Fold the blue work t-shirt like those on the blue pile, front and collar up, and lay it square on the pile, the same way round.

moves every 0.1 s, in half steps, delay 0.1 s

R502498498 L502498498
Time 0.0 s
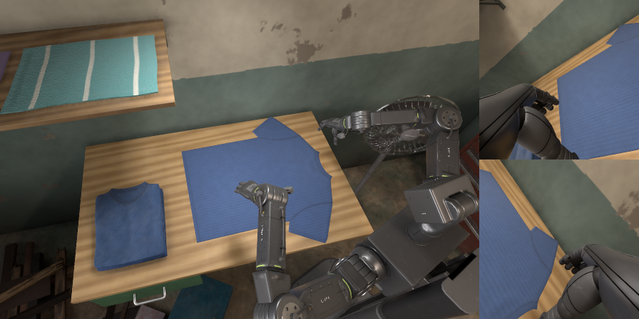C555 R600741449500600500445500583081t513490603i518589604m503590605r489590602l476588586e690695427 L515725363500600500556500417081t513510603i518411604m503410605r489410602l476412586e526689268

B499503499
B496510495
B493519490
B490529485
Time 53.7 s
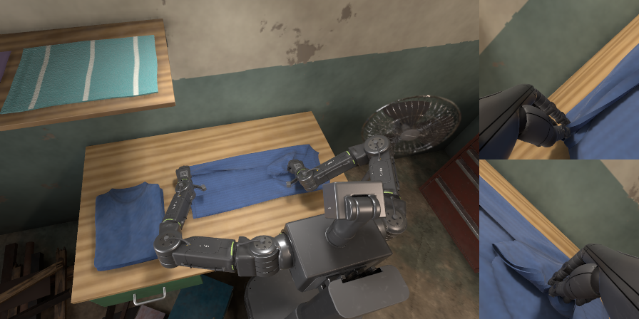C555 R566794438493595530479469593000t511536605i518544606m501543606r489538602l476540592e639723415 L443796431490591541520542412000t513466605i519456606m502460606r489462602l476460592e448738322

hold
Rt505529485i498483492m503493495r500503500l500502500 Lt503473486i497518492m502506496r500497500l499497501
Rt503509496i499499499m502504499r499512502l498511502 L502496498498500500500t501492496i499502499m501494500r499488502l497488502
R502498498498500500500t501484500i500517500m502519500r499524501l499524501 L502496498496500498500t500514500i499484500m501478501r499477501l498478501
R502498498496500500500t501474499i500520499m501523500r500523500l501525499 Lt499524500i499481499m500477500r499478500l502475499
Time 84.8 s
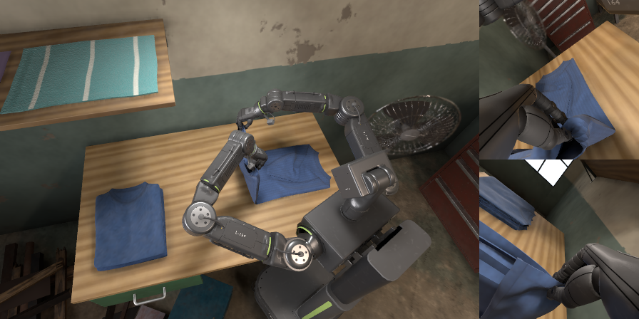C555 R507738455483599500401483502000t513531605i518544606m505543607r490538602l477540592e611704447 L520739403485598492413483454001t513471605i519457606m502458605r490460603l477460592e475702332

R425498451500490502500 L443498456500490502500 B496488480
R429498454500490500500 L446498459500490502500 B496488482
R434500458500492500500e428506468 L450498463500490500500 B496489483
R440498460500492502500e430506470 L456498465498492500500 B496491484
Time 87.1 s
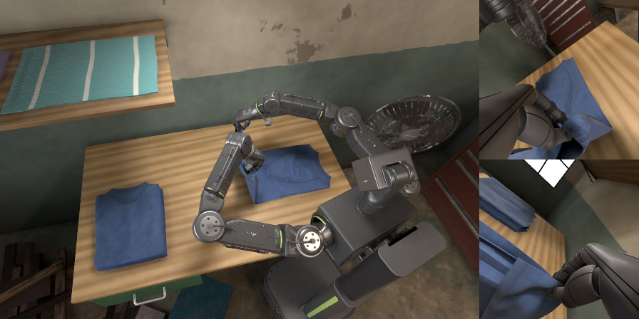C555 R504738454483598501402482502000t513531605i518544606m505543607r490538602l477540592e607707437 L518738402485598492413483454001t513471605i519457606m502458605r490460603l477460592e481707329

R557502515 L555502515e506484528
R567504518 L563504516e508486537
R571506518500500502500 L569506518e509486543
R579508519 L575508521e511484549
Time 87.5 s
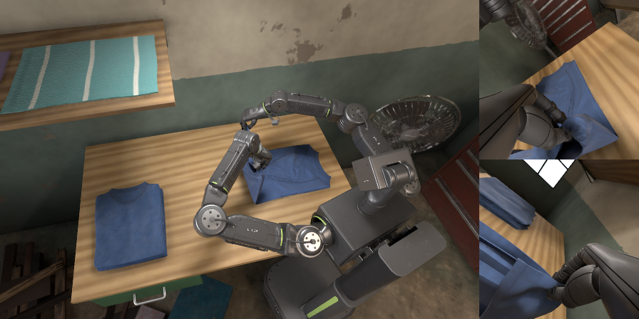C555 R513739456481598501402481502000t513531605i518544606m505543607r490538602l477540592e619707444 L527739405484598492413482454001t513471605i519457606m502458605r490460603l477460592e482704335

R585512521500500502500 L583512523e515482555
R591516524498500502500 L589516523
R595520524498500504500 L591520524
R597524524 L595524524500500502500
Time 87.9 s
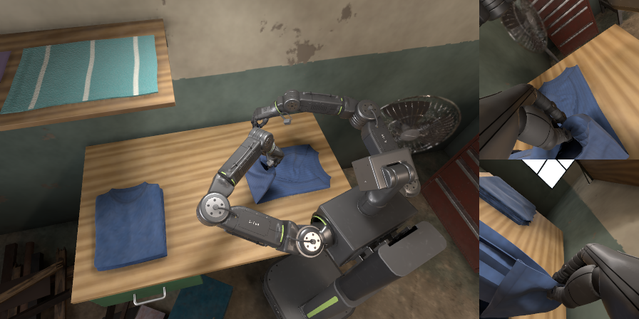C555 R527741460480598501402480502000t513531605i518544606m505543607r490538602l477540592e634708449 L540741409484598491413482454001t513470605i519457606m502458605r490460603l477460592e485701344

R599528524500500504500e597522516 L597528524498500504500
R601536524500500504500e595528512 L597538524498500506500
R601546524500500506500e600532506 L599546524498500506500
R599554524500502506500 L597554522498500506500
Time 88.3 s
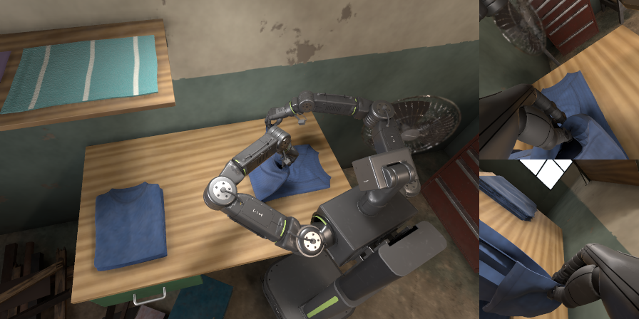C555 R542746464477597501403477502000t512532605i518543606m505543607r490538602l477540592e650712451 L555747413482598490414479454001t513470605i519457606m502458605r490460603l477460592e491698358

R597562524500502506500 L595560522498500506500e559492588
R591564522 L587564519496500508500e563496586
R583566519500500504500 L581568519496500508500e565502582
R573568514500502506500 L573568516498500508500
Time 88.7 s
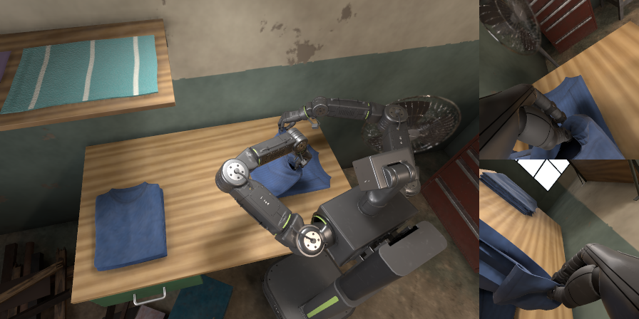C555 R558756468474596501404474503000t512532605i518543606m505543607r490538602l477540592e665719450 L570756417477597487415474455000t513470605i519457606m502458605r490460603l477460592e501697372

R565568512500502506500 L565568514498500508500
R557568511500502506500 L557566511498500508500
R551566511500502506500 L549568511498500508500
R543564511 L543566511498500508500
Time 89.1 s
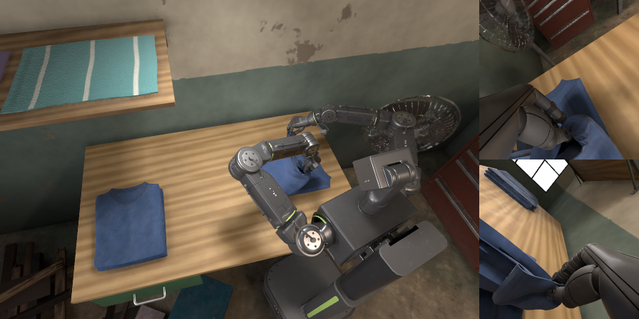C555 R568768471470595501405470504000t512532605i518543606m505543607r490538602l477540592e674726447 L581768419472595485416469455000t513470605i519457606m502458605r490460603l477460592e511699383

R540562508500502504500 L538564508498500506500
R532558506500500504500 L532558506498500506500e544522537
R528552504 L526552504498500506500
R522544503500500504500 L522544503
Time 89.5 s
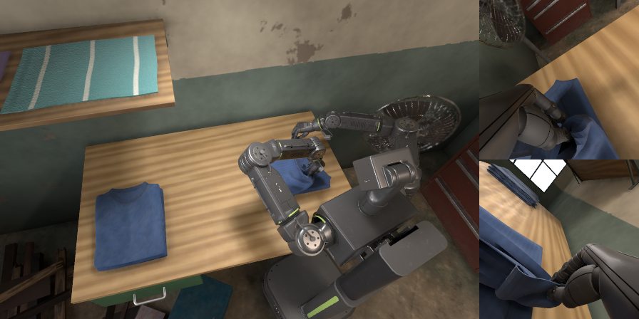C555 R575778473467594501406467505000t512532605i518543606m505543607r490538602l477540592e679732445 L587778421469593483417464456000t513470605i519457606m502458605r490460603l477460592e519703389

R518536501502502502500 L516538503500500504500
R510524501 L510524501
L504512498
R500502498500500500500
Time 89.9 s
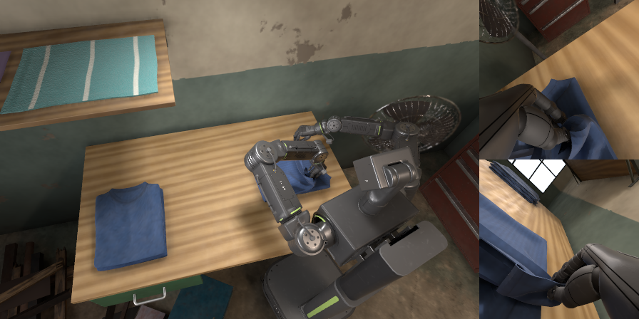C555 R577784473466594502406466505000t512532605i518543606m505543607r490538602l477540592e680735444 L590784422467593482418462457000t513470605i519457606m502458605r490461603l477460592e522706392

hold
hold
hold
hold
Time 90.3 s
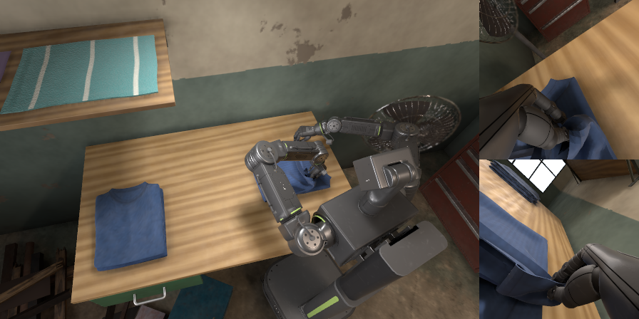C555 R577784473466594502406466505000t512532605i518543606m505543607r490538602l477540592e680735444 L590784422467593483418462456000t514470605i519456606m502459605r490462602l477460592e522706392

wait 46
R500502496500500502500 L500502498498500502500
R500506496502500504500 L500506498498500504500
R500512496502500508500 L502512496496500508500
R502516496501500510500 L502516496495500510500
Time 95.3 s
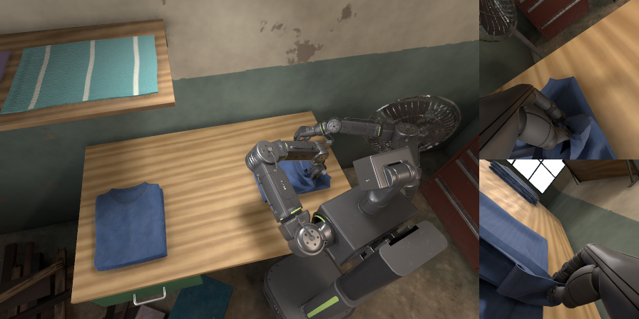C555 R578785473465594502407465505000t512532605i518543606m505543607r490538602l477540592e681736444 L590785422465592482419461457000t515470605i519456606m502459605r490462602l477460592e523706392

R502520496501500512500 L504520496493500512500
R502522496501500512500 L504522496493500514500
R502522498501500512500 L504522496493500514500
R502520498501500512500 L502520498493500512500e523520513
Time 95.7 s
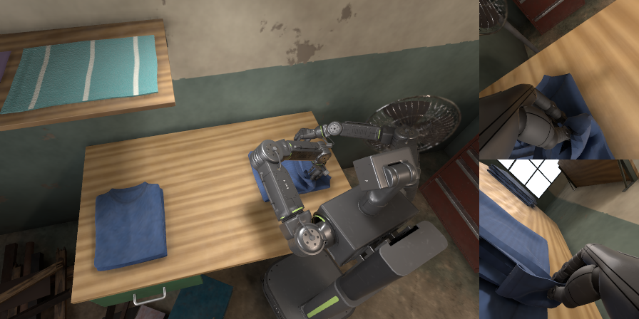C555 R578789473458591502409458505000t512532605i518543606m505543607r490538602l477540592e682741442 L590789422458588478422453459000t515470605i519456606m502459605r490462602l477460592e528708395

R502518498501500510500 L502516498495500510500e515526511
R502514496502500508500 L500512498496500508500e509528509
R500508496500500506500 L500508496498500506500e508520506
hold
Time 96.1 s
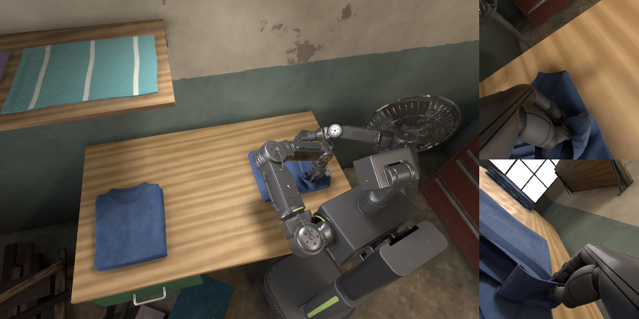C555 R578791473453588503412453504000t512532605i518543606m505543607r490538602l477540592e683746440 L590791422454585475425448460000t515470605i519456606m502459605r490462602l477460592e530711396

hold
hold
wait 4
R498498498500500498500t504525488i498486493m499493495r499505501l498504501 Lt501473488i498512495m501503498r499498500l498496501e492516500
R498496498t501502498i500505500m498511500r498517502l496513503 L500498498502500498500t499494497i499494500m500488501r498483502l497485502
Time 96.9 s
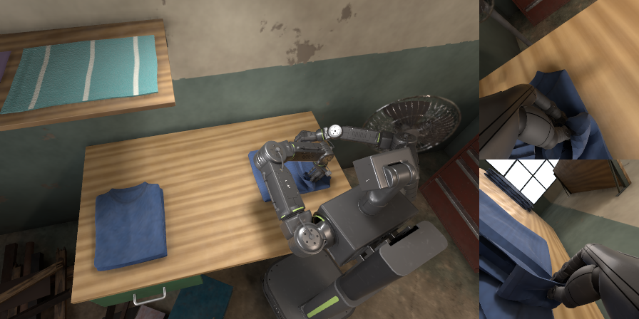C555 R578791473453588502412453505000t512532605i518543606m504543607r490538602l477540592e683746440 L590791422453585475425447460000t515470605i519456606m502459605r490462602l477460592e530712397

Rt501480500i500523500m499521499r499529501l498525502 Lt498517500i500478500m500475501r498471501l499471500e488526499
R500496498500500496500t501473501i500528500m501525499r500523500l501525499 L498496498502500498500t498525500i499478500m500473500r499470500
R500496496t500476500i499521499m501518498r501512499 L500496496502500498500t499525500i498483499m501482499r501483498l502485499
R500496498500500496500t500489500r501508498 L500496496502500496500t499511499i499490499l502492499
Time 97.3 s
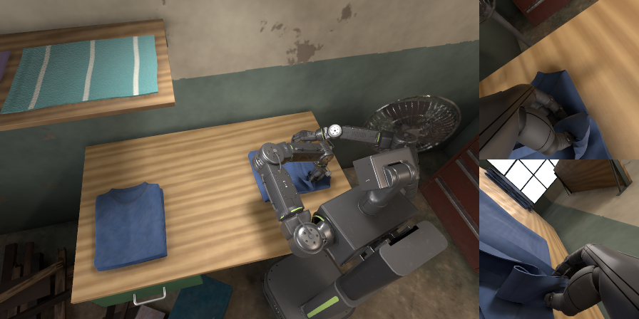C555 R578791473454589502411454505040t513513605i518567606m503566606r488565603l475566593e683745440 L591791422454585476425448460040t513486605i519436606m502433606r488432603l475433593e528715396

R500496496500500494500t500497499r501505499l501505499e496484508 L500498496502500496500m501498500r501499499l502496499
R498496498501500490500e491476511 L498498498505500490500
R498496498501500484500t500501500e487466515 L498498496507500484500
R498496498499500480500 L498498496511500479500
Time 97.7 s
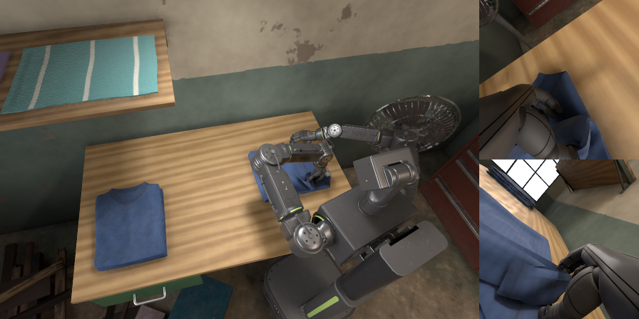C555 R578791473458591502410458505051t513507604i517571605m504571605r489571602l476573592e682742442 L591791422457587477423451459051t512493604i518429605m503429605r489429602l477427592e526715395

R498496498499500476500 L498498496513500477500
R498496498500500474500 L498498496514500475500
R498496498500500474500 L498496496514500475500
R498496498500500474500i500499500 L498498496514500475500
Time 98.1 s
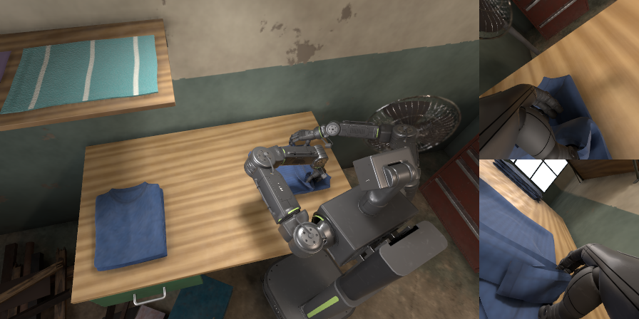C555 R578791473470595502405470505051t512508605i517571605m504571605r489571602l476573592e678735445 L591791422469594484417465456051t512493604i518429605m503429605r489429602l477427592e519717392

R498496498499500476500 L498498496511500477500
R498496498499500478500 L498498496511500481500
R500498498499500482500 L498498496509500483500
R500498498499500484500 L498498496509500485500
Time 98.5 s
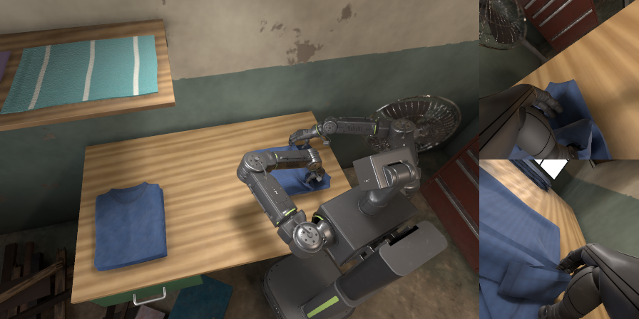C555 R579791473481598501402481505050t512508605i517571605m504571605r489571602l476573592e676732446 L591791422480597489414477455051t512493604i518429605m503429605r489429602l477427592e514720389

R500498500501502488500e479484509 L498500496507500488500
R498498498500502492500 L498500498504500492500
R498498498
R498498498500500498500
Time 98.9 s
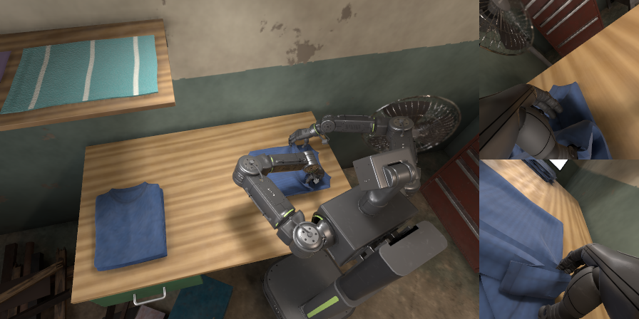C555 R579791473489599501401489506050t512508605i517571605m504571605r489571602l476573592e673729448 L591791422487599494413486454051t512493604i518429605m503429605r489429602l477427592e510722387

R500498498
hold
hold
R500488496500500496500 L498488496502500496500
R500478494500500494500 L498478496502500494500
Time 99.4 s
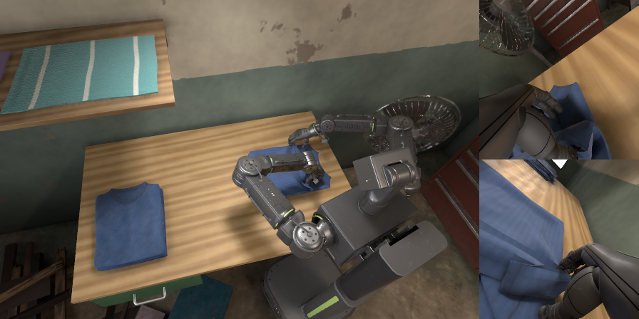C555 R579791473490599501401490505050t512508605i517571605m504571605r489571602l476573592e673729448 L591791422488599494412487454051t512493604i518429605m503429605r489429602l477427592e510722387

R500468492501500490500 L496466496505500490500
R500462492501500488500 L496462496507500486500e477488481
R500460494499500486500 L494460496509500483500
R498464494499500484500 L490462495511500481500
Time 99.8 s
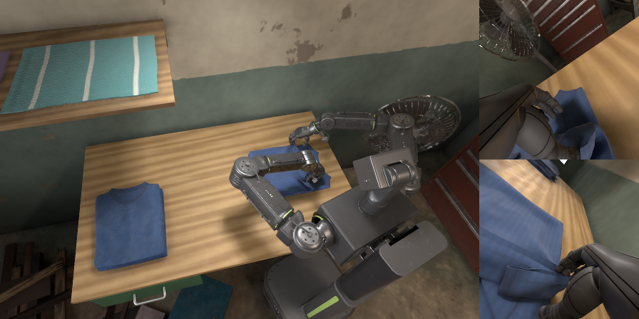C555 R579785473496600501400496505050t512508605i517571605m504571605r489571602l476573592e672725448 L591785422495600497412494453051t512493604i518429605m503429605r489429602l477427592e506720384

R492474492499500480500 L482472495511500479500
R481484489499500476500 L472484494511500479500
R461494480500500474500e429474516 L452496491511500477500
R446498473500500474500e415472515 L434502490511500477500
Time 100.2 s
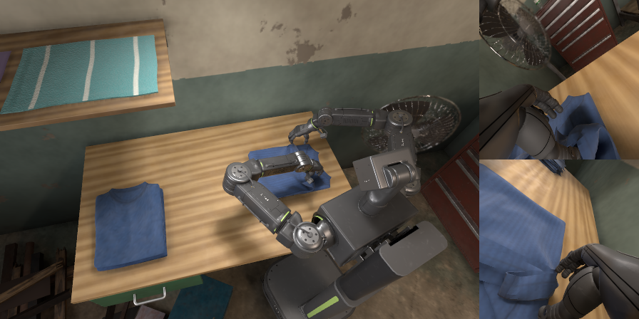C555 R577782471508600500400508505050t512508605i517571605m504571605r489571602l476573592e666721450 L587782421507600504412508453051t512493604i518429605m503429605r489429602l477427592e499722377

R444504471499500476500 L434506490511500477500
R451508475499500478500 L446510491511500481500
R467518482499500484500 L464520494509500487500
R479528489501500488500 L478530497505500490500
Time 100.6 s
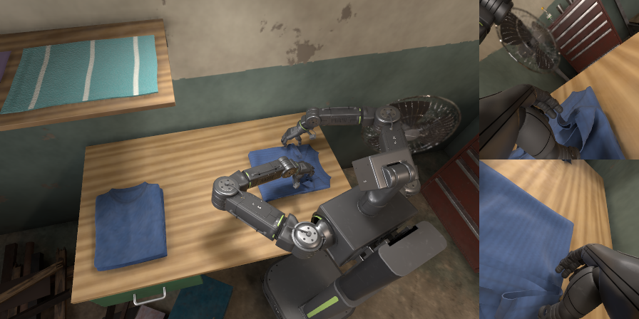C555 R569784467521598499402521505050t512508605i517571605m504571605r489571602l476573592e653719451 L578783420519598510414521454051t512493604i518429605m503429605r489429602l477427592e491727366

R489536491500500492500 L488540497502500494500
R492540494500500494500 L494544498502500494500
R494538496 L496542496
R498532496500500498500 L498534498502500496500
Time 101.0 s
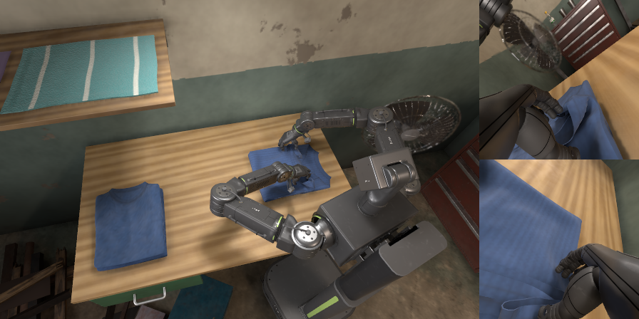C555 R567790467525597499403525505050t512508605i517571605m504571605r489571602l476573592e649721452 L576790420522597511414525455051t512493604i518429605m503429605r489429602l477427592e490732363

R504520498500500498500 L504522498
R512510499 L512510501
R516502501 L520504501
R522500503 L526500504
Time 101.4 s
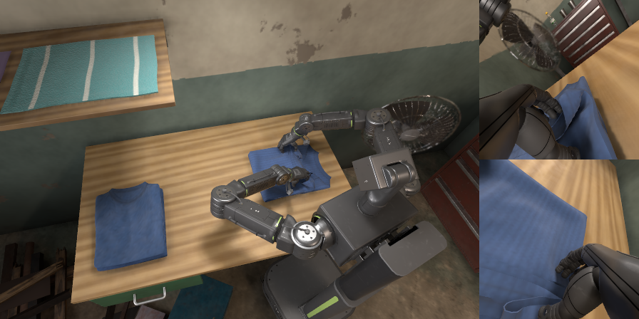C555 R569793467526597499404526505050t512508605i517571605m504571605r489571602l476573592e649722452 L578793421523597512415526455051t512493604i518429605m503429605r489429602l477427592e490735364

R524500503 L530498504e515498525
R528500504e520496499 L532498506
R532498506 L536500506
R534498506 L538500506
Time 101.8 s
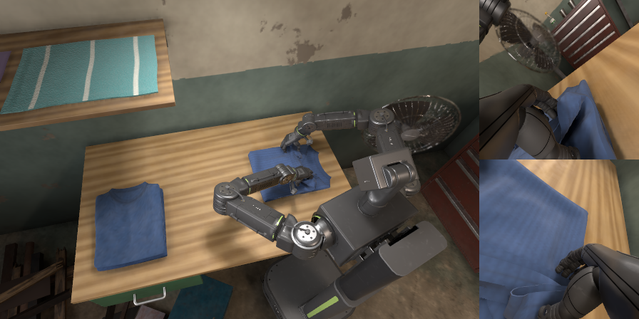C555 R573793468526597499404526505050t512508605i517571605m504571605r489571602l476573592e653722452 L582793422523597512415526455051t512493604i518429605m503429605r489429602l477427592e493735368

R538498506 L542500507
R540500506 L544498507
R544500509 L546500507
R544500509 L548500509
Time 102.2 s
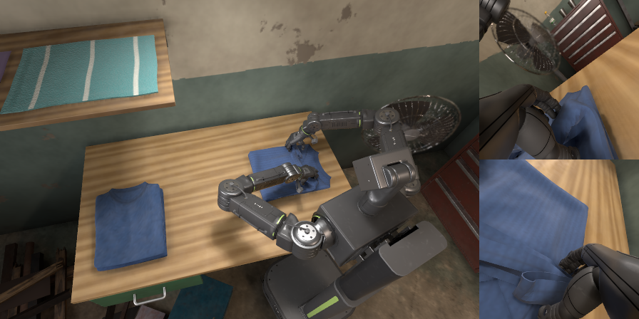C555 R579793469526597499404526505050t512508605i517571605m504571605r489571602l476573592e659722451 L589793423523597511414526455051t512493604i518429605m503429605r489429602l477427592e497738372

R546500509 L548500509
R548498509500500502500 L550500509500500502500
R550498509 L550498509
R552498509500500504500 L552498509500500504500
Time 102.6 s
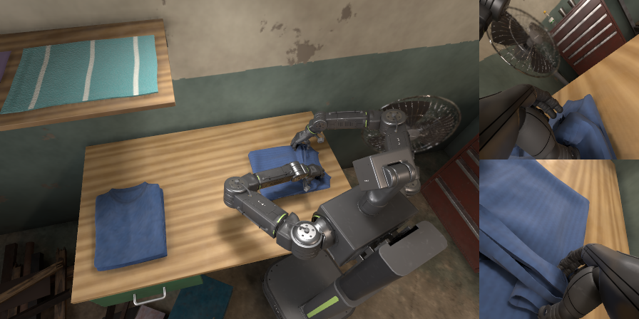C555 R586793471525597499403525505050t512508605i517571605m504571605r489571602l476573592e664722450 L596793425523597511414525455051t512493604i518429605m503429605r489429602l477427592e501740376

R550500509e541498488 L552500509
R550500509500500504500 L550498509500498504500
R548498509 L548498509
R544498507500500504500 L544498507498500504500
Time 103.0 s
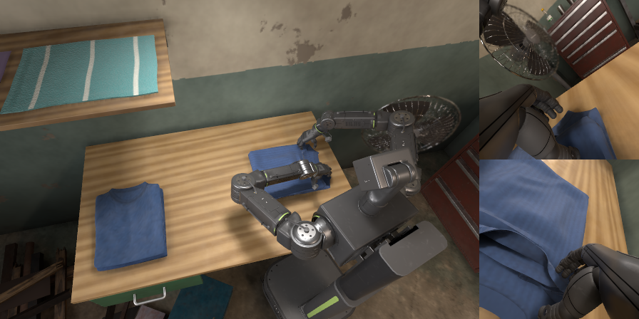C555 R595793473523597499403523505050t512508605i517571605m504571605r489571602l476573592e673722448 L605793427520597511414523454052t512493604i518429605m503429605r489429602l477427592e509743383

R540498506 L540500506
R536498506502500504500 L536498506498500502500
R530496506 L530496504500500502500
R526494504502500504500 L524494503500500504500
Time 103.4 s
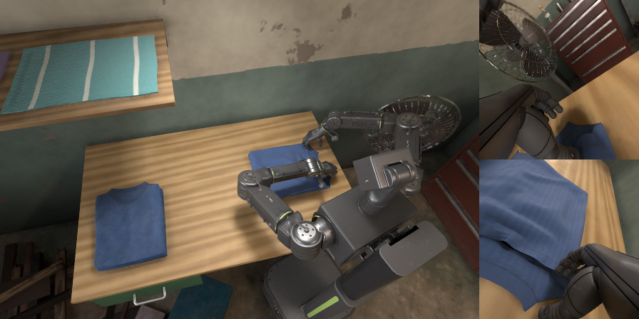C555 R601793474521598499402521505050t512508605i517571605m504571605r489571602l476573592e679723445 L612793429519598509413521454052t512493604i518429605m503429605r489429602l477427592e515744387

R520490501500500504500 L520490501498500504500
R518488501500500504500 L518488501498500504500
R514486501500500504500 L514486501
R510488501 L510488501500500504500
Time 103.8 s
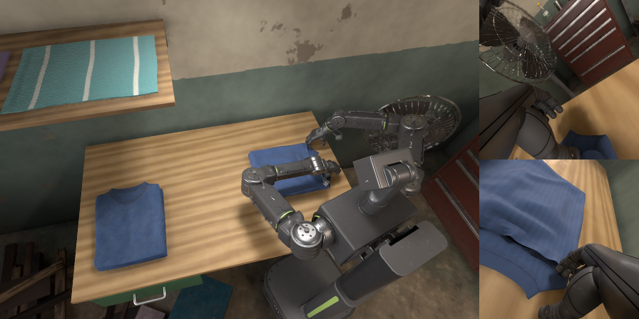C555 R604792475519598499402519505050t512508605i517571605m504571605r489571602l476573592e682723444 L615792429517598508413519454052t512493604i518429605m503429605r489429602l477427592e517743389

R506492498
L504494498
hold
hold
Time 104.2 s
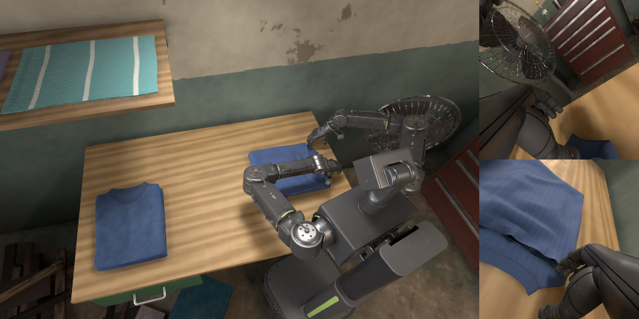C555 R605791475518598499402518505050t512508605i517571605m504571605r489571602l476573592e684723443 L616791429515599508413517454052t512493604i518429605m503429605r489429602l477427592e519742390

hold
R498490498t500502500i500497500m500498500r500497500l500498500 L496494498500496500500t500496500i500503500m500503500r500503500l500503500
R496484500500500502500t500503500i500498500m500499500r500496500l500496500 L494486498500492500500i500502500m500501500r500504500l500504500
R494478500t501513499i500493500m500497500 L492480498498488502500t501486499i500507500m500504500
R492474502t500503500i500498500m500497500 L490474495498488502500t500499500i500501500m500501500e496484502
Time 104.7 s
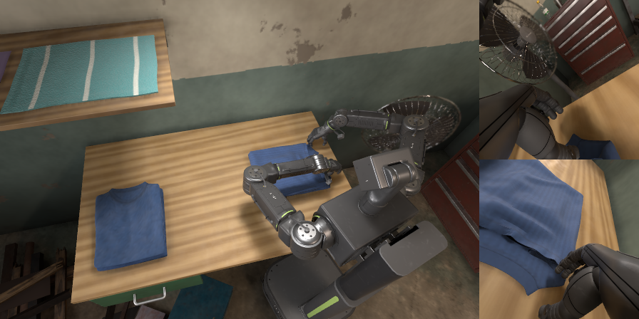C555 R605790475517598499402517505047t513509605i517569605m504570605r489569602l477570592e684723443 L615790430515599508414517453047t512490604i518431605m503430605r489431602l477430592e519742390

R490470501500498502500t500509499i500494500m500496500 L488470495498486504500t501491499i500506499m500504499
R488466503t499496500i500501500m500498500 L486468495498484504500t500504501i500499500m500502500
R488464503502498502500t500496500 L484468497498482504500i500499500m500501500
R486466503 L482468497498480504500t500505500
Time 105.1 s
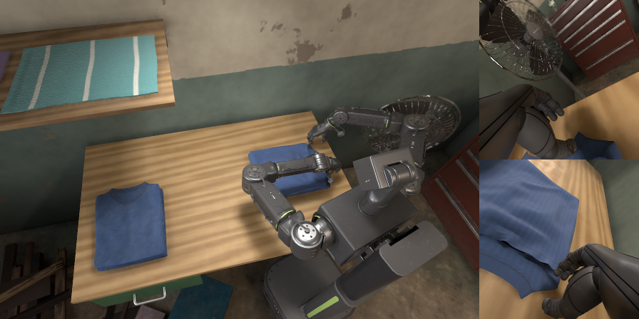C555 R604785476516599499401516504035t513517604i517564605m504566605r489567602l476569592e683722443 L614786429513599508417515446036t513483604i518435605m503434605r489433602l477431592e518739390

R484468503500498504500e488486505 L478468497498478504500
R482472505t500499500 L476472497496476504500
R480476507500498504500 L470476498496474504500
R477482509 L466480498496470504500
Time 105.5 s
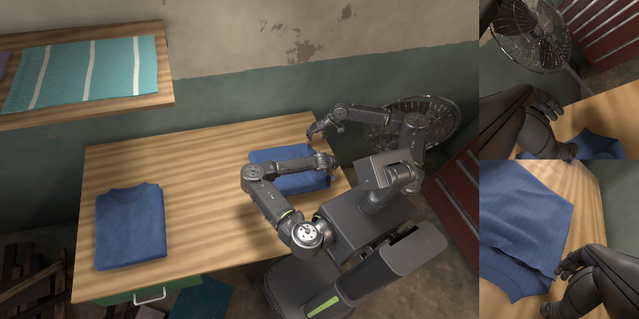C555 R601780477514599499401514503041t513512604i517566605m504566605r489567602l476569592e681720444 L610780429509599507425512434042t513488604i518433605m503433605r489433602l477431592e516737389

R475486511 L460484498496466504500
R469488510 L454486497496462502500
R465488512502498502500 L444486497496458502500
R461490514 L438488496496456502500
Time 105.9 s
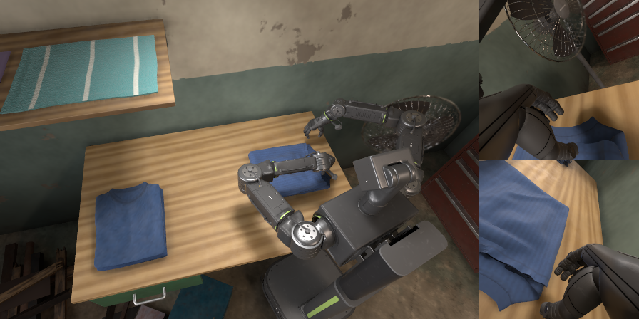C555 R597778479514599499401514503041t513512604i517566605m504566605r489567602l476569592e678719446 L604778429507600506437509423042t513488604i518433605m503433605r489433602l477431592e513736388

R457490515 L432488498496456502500e471486480
R455490517500498502500 L428488498494454504500e471472482
R455490519 L424490499494454504500e469450482
R455492519 L422490501494454504500e471436482
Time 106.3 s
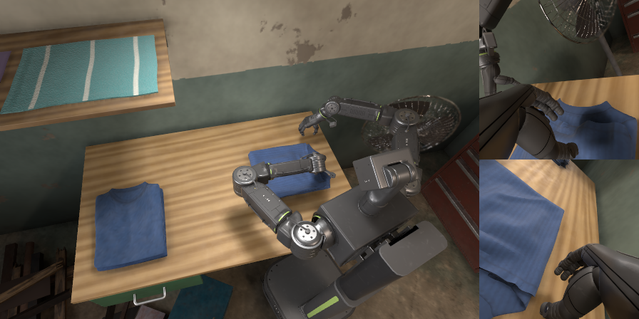C555 R590776483513599499401513502041t513512604i517566605m504566605r489567602l476569592e670719449 L592776429504600505462506408042t513488604i518433605m503433605r489433602l477431592e507733384

R455492519502498502500 L424492503496452502500e473430482
R457494517 L426492506496452502500e479436483
R463494518502498504500 L431492508496452502500e487440487
R467496518 L437494510494452504500e496444494
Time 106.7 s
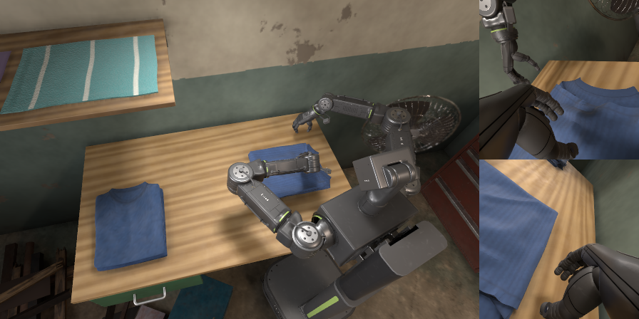C555 R582775486512599500401512501041t513512604i517566605m504566605r489567602l476569592e662720450 L579775430502600503488503401042t513488604i518433605m503433605r489433602l477431592e503722381

R475496517 L447494513494452502500e506444500
R479498515 L455498513494452502500e516448507
R485498515502498502500 L463498516496452500500e523450511
R487498513 L469498516496452500500e525454514
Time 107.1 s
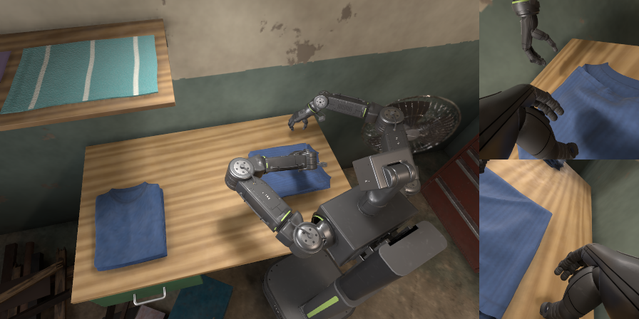C555 R578775489511599500401511500041t513512604i517566605m504566605r489567602l476569592e658720451 L571774433501600500515499401042t513488604i518433605m503433605r489433602l477431592e505713381

R489498513 L471498516496452500500e527456514
R489498511 L473500516496454500500e529458514
R491500509 L473500516496454500500e531460514
R491500509500498500500 L477500515496456498500e533462514
